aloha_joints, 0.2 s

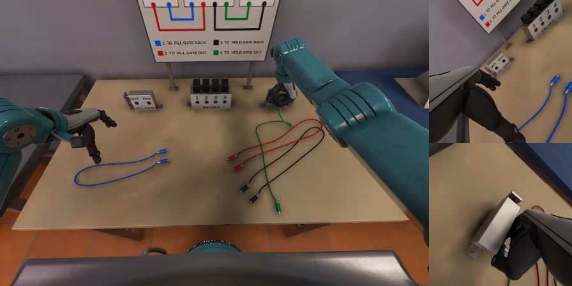R joints 76 7 -42 27 29 -91 106, 648 -241 32, 5 41 -91, -8 -90 -42, 0, tips 16 36 105, 19 56 108, 6 45 62. L joints 18 45 -4 138 37 -98 35, 420 293 132, 0 0 -100, -100 0 0, 96, tips 15 12 123, 21 -106 124, 4 -106 125. Torso joints 297. Base. Head -1 56. Camera 142 -2 520, 56 -1 -83, -2 -100 0
[0.311, 0.787, -0.073, 2.411, 0.647, -1.708, 0.603, 1.00, 0.015, 0.012, 0.123, 0.021, -0.106, 0.124, 0.004, -0.106, 0.125, 1.324, 0.123, -0.726, 0.463, 0.499, -1.585, 1.858, 0.00, 0.016, 0.036, 0.105, 0.019, 0.056, 0.108, 0.006, 0.045, 0.062, 0.297, 0.000, 0.000, 0.000, -0.021, 0.978]

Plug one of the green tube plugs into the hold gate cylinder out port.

[0.308, 0.788, -0.070, 2.411, 0.648, -1.706, 0.602, 1.00, 0.015, 0.012, 0.123, 0.021, -0.106, 0.124, 0.004, -0.106, 0.125, 1.276, 0.163, -0.726, 0.591, 0.502, -1.624, 1.862, 0.00, 0.020, 0.052, 0.097, 0.023, 0.036, 0.092, 0.006, 0.044, 0.063, 0.297, 0.000, 0.000, 0.000, -0.018, 0.976]
